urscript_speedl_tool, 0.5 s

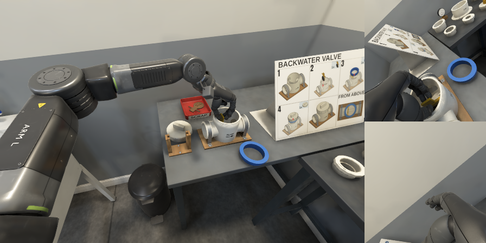R 556 85 113, 30 21 93, 95 1 -31, 96, tips 15 -12 123, 21 106 124, 4 106 125, -13 107 122, -28 104 102. L 130 352 409, 6 100 1, -98 6 -19, 10, tips 15 -34 124, 23 -59 125, 6 -59 125, -10 -42 57, -22 -42 52. Base. Head 18 33. Camera 466, -4 67 74, 100 5 0

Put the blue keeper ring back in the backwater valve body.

speedl(in_tool([0.000, -0.001, 0.000, 0.00, 0.00, 0.00]), a=5) # right
rq_move(0) # right
set_thumb([0.000, 0.000, 0.000]) # right
set_index([0.000, 0.000, 0.000]) # right
set_middle([0.000, 0.000, 0.000]) # right
set_ring([0.000, 0.000, 0.000]) # right
set_little([0.000, 0.000, 0.000]) # right
speedl(in_tool([0.014, -0.012, -0.054, -0.01, 0.00, -0.03]), a=5) # left
rq_move(186) # left
set_thumb([0.000, 0.019, 0.000]) # left
set_index([0.002, -0.019, 0.000]) # left
set_middle([0.000, -0.018, 0.000]) # left
set_ring([0.000, 0.005, 0.009]) # left
set_little([-0.001, 0.003, 0.008]) # left
set_base([0.000, 0.000, 0.000])
set_head([0.00, 0.00])
